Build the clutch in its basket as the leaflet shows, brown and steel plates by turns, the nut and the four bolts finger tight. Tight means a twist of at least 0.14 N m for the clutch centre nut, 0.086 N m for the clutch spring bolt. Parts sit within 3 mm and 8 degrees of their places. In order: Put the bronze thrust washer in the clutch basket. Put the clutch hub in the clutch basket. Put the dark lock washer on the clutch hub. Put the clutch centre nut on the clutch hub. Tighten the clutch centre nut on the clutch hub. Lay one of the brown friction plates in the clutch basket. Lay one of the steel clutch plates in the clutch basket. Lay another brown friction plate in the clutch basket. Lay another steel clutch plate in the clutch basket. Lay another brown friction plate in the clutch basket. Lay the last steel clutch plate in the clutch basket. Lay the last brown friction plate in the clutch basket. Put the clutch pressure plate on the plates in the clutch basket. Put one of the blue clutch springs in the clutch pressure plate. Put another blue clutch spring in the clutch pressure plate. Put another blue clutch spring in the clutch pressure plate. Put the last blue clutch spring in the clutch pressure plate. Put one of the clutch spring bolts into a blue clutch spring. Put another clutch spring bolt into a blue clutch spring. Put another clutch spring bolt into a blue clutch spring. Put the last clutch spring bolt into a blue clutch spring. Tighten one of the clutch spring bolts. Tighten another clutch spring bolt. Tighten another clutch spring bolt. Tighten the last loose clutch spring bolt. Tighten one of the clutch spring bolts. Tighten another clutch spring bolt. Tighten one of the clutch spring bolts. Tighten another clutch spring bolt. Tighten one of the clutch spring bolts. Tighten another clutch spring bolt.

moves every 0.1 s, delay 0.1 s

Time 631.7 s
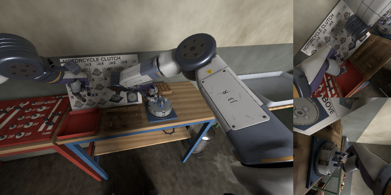C541 R512594355569564466550491586000t514536624i516556626m507545563r490543556l478542551e534527322 L437569331500600500492500400011t515472624i515434626m507457574r490460566l478461559e369532256

R501501502500515501500e484498495
R500501502500512500500
hold
R500501500
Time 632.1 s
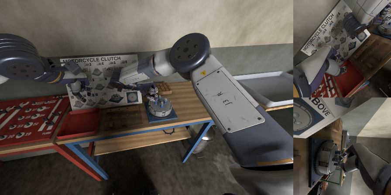C541 R512594355564564457562491578000t514536624i516556626m507545563r490543556l478542551e530527320 L437569331500600500492500400011t515472624i515434626m507457574r490460566l478461559e369532256

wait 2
Rt503517494i503481492
Rt500499500i500499500
Rt500498500i500502500
Rt501496500i500504500
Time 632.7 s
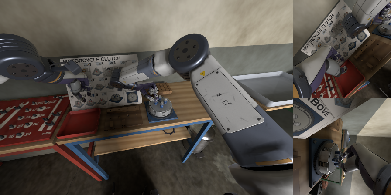C541 R512594355563564457562491578002t514534624i516557626m507545563r490543556l478542551e530527320 L437569331500600500492500400011t515472624i515434626m507457574r490460566l478461559e369532255

Rt501494500i499507499m500500502r500499502l500499501
Rt501493500i499507499m500497504r500498506l501497503
Rt501496500i499506499m499500505r500499504l501498506
Rt501500500i500502500m500498506r500498506l501499504
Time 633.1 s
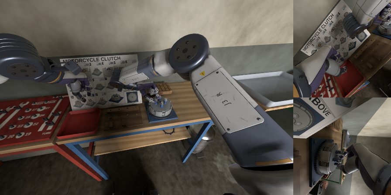C541 R512594355563564457562491578011t515528624i515564625m507543565r490542559l478540553e530527320 L437569331500600500492500400011t515472624i515434626m507457574r490460566l478461559e369532255

Rt500502501i500499501m499500507r500499505l500500503
Rl500500502
Ri500498500m500501504
Rr500500501l500500502
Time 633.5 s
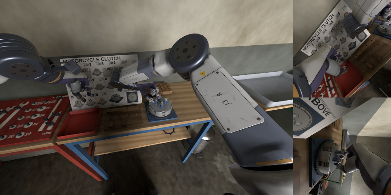C541 R512594355563564457562491578009t515529625i515565626m506543573r490541565l478540557e530527320 L437569331500600500492500400011t515472624i515434626m507457574r490460566l478461559e369532255

hold
hold
R499500498500487500500l501500501e510495501
R498500497500473500500e519489501
R499500495500466500500
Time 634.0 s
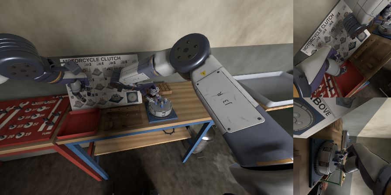C541 R512594355566564461557492582009t515529625i515564625m507544574r490541566l478540559e532526320 L437569331500600500492500400011t515472624i515434626m507457574r490460566l478461559e369532255

R499500495500465500500e523483498
R499500495500466500500e524483497
R500500496500466500500e525483496
R501500495500466500500e528483495
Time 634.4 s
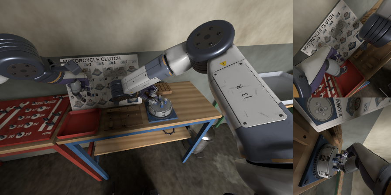C541 R512594355577564497511492599009t515529625i515564625m507544574r490541566l479540559e541520320 L437569331500600500492500400011t515472624i515434626m507457574r490460566l478461559e369532256

R501500495499467500500e536493500
R502500496499467500500e541496500
R503500497500469500500
R502501497500480500500
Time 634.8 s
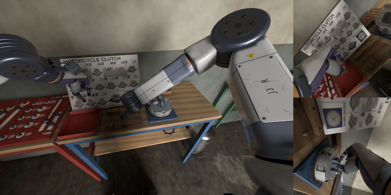C541 R512594354567564538457492590009t515529625i515564625m507544574r490541566l479540559e559514318 L437569331500600500492500400011t515472624i515434626m507457574r490460566l478461559e369532255

hold
hold
hold
hold
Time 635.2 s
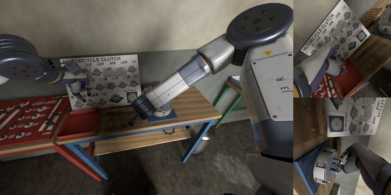C541 R512594354562564546446492584009t515529625i515564625m507544574r490541566l479540559e561514318 L437569331500600500492500400011t515472624i515434626m507457574r490460566l478461559e369532256

hold
hold
hold
R500500500500500501500t500506500i500495500
R500499500
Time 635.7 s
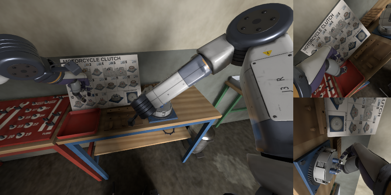C541 R512595354562564545447492584009t515529625i515564625m507544574r490541566l479540559e561514318 L437569331500600500492500400011t515472624i515434626m507457574r490460566l478461559e369532255

Rt500502500
Ri501495500
Ri501495500
Rt501503499i501498500
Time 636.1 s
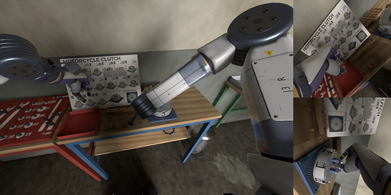C541 R512594354562564545447492584005t514531625i516559626m507544574r490541566l479540559e561514318 L437569331500600500492500400011t515472624i515434626m507457574r490460566l478461559e369532256

Rt502514496i502491496m500500499r500500499l500500499
R500501500500501500500t503522493i503484493m500500497r500500497l500500497
R499501501500508500500t503523492i503480491
R498501502500515500500t502518494i502483493m500500497r500500497
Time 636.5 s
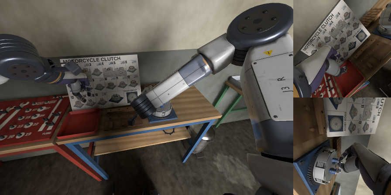C541 R512594354564564543451492587000t514536624i517557625m507544572r490541563l479540557e559514318 L437569331500600500492500400011t515472624i515434626m507457574r490460566l478461559e369532256

R498501503500519500500t503521492i503479491m500500497r500500497l501501498
R498500503500519500500t504517494i503483493m500500497l501501498
R499500501499513500500t505522491i503481491m500500497r500500497l501501498
Rt505526489i502478489m500500497r500500497l500500498
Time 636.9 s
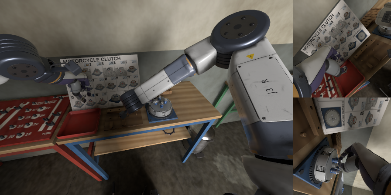C541 R512594355572564527472491596000t514535624i518556625m507544569r491541561l479541555e553516320 L437569331500600500492500400011t515472624i515434626m507457574r490460566l478461559e369532256

Rt505529487i504475487m500500497l500500498
Rt506532485i505472485m500500497r499501497l500500498
Rt507535483i506469483m500500497
Rm500501498l500501499
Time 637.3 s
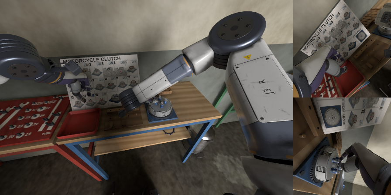C541 R512594354572564525474492596000t513536624i517556625m507544565r490541557l479541552e552517320 L437569331500600500492500400011t515472624i515434626m507457574r490460566l478461559e369532255

Rm500501498r500501499
Rt508534482l500501499
hold
R500501500500504500500
R499501502500512500500
R499501503500518500500
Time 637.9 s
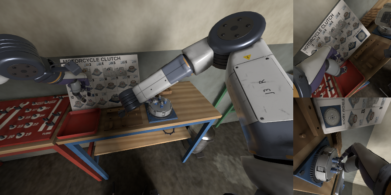C541 R512594354573564524475492597000t514536624i517556625m507545563r490542556l478542551e551517320 L437569331500600500492500400011t515472624i515434626m507457574r490460566l478461559e369532256

R499501503500521500500
R499501502500517500500
hold
hold
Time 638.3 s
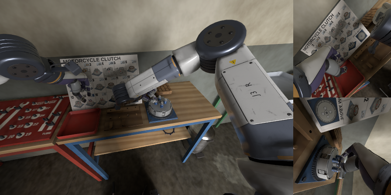C541 R512594355576565504502492600000t513536624i517556625m507545563r490542556l478542551e545521321 L437569331500600500492500400011t515472624i515434626m507457574r490460566l478461559e369532255

hold
hold
hold
R500500502499509500500
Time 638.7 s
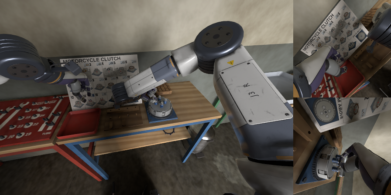C541 R512594355576565504502492600000t513536624i517556625m507545563r490542556l478542551e545521321 L437569331500600500492500400011t515472624i515434626m507457574r490460566l478461559e369532256

R500500503499515500500
R499501502500512500500t507531485i505472485r500501499
Rt507526489i504477489
Rt508529487i505474487
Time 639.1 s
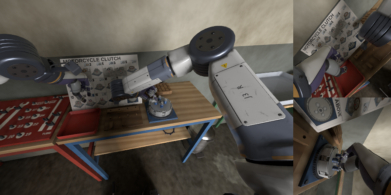C541 R512594355576565492517492598000t513536624i516556625m507545563r490543556l478542551e542524322 L437569331500600500492500400011t515472624i515434626m507457574r490460566l478461559e369532255

Rt508533484i506471484
Rt509534483i507469483
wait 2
R500500501499508500500
R500500502499515500500
R500501501500512500500
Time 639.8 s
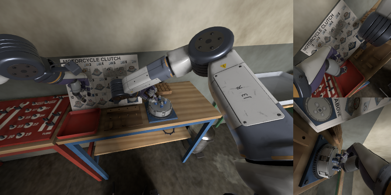C541 R512594355575565486524492597000t514536624i516556625m507545563r490543556l478542551e540525322 L437569331500600500492500400011t515472624i515434626m507457574r490460566l478461559e369532256

hold
R500500500500501500500
hold
hold
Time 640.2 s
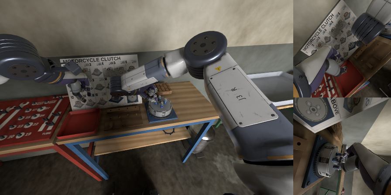C541 R512594355574565481532492595000t513536624i516556625m507545563r490543556l478542551e540526323 L437569331500600500492500400011t515472624i515434626m507457574r490460566l478461559e369532255

Rt507527488i505477489
Rt502510497i501492497
Rt500499500i500501500
Rt500497500i499503500
Rt501495500i500505500
Rt502494500i499507500m500499505r500500503l500498504
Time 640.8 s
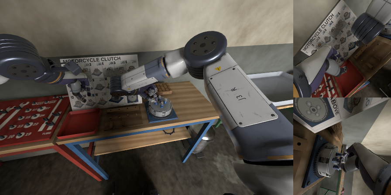C541 R512594355574565481532492595003t513534624i516558625m507545563r490543556l478542551e540526322 L437569331500600500492500400011t515472624i515434626m507457574r490460566l478461559e369532255

Ri499507500m500499504r500499503l500499503
R500500500t501498500i499503500m500499508r500498507l501498506
Rt501500500m499500505r500499503l500499503
Rl500500503
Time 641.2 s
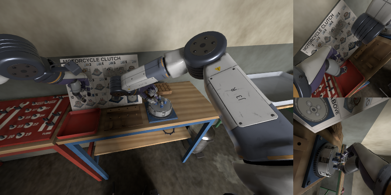C541 R512594355574565481532492595011t514528624i515565625m507544567r490542559l478540554e540526322 L437569331500600500492500400011t515472624i515434626m507457574r490460566l478461559e369532255

Rm500500502r500500502l500500502
Rt500501500m500500502
Rm500500502
Rm500500502r500500502l500500501
Rm500500502
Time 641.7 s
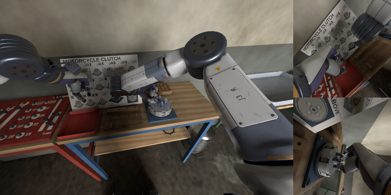C541 R512594355574565481532492595009t515529624i515565625m506543573r490541564l478540558e540526323 L437569331500600500492500400011t515472624i515434626m507457574r490460566l478461559e369532255

Rr500500502
Rl501500501
Rr500499501
R500498500l501499501
R500495500
R500493499500496500500
R500492498500488500500
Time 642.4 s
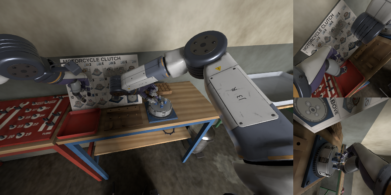C541 R512594355574565481532492595009t515529624i515565625m506543574r490540566l479539560e540526322 L437569331500600500492500400011t515472624i515434626m507457574r490460566l478461559e369532255

R500492497500480500500
R500494496500474500500
R500495496500471500500
R500497496500469500500
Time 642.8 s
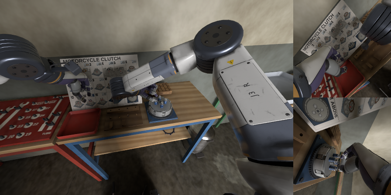C541 R512591355576564500507492599009t515529624i515565625m506543574r490540566l479539560e545520321 L437569331500600500492500400011t515472624i515434626m507457574r490460566l478461559e369532255

R502498498500473500500
R505500501500479500500
R509501507500479500500
R513502511500474500500
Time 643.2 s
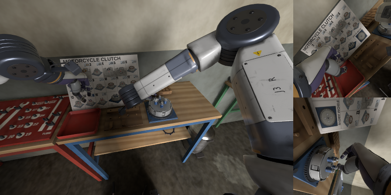C541 R512590355571564529468492594009t515529624i515565625m506543574r490540566l479539560e556514318 L437569331500600500492500400011t515472624i515434626m507457574r490460566l478461559e369532256

R514503511500473500500
R513505509500475501500
R509507506500482501500
R504508503500491500500e521512500
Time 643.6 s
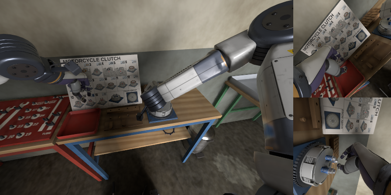C541 R517591360556564553436492576009t515529624i515565625m506543574r490540566l479539560e574513315 L437569331500600500492500400011t515472624i515434626m507457574r490460566l478461559e369532255

R501508502500497500500e511515504
R500507501e507513505
R501505501e504509504
R500502500
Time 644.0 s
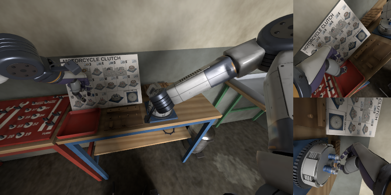C541 R518594361551564557430492571009t515529624i515565625m506543574r490540566l479539560e580517316 L437569331500600500492500400011t515472624i515434626m507457574r490460566l478461559e369532255

hold
hold
hold
hold
